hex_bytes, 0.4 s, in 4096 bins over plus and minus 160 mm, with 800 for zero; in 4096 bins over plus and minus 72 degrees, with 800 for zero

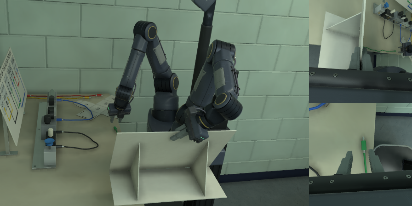R -115 860 1591, -17 90 41, 93 0 37, 34. L 129 587 1008, -65 71 28, -19 -50 85, 3. Base. Camera 1788, 4 42 91, 99 -10 0

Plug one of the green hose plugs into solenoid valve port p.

7E28238147FD804807B07801805802800800800FF5800800800
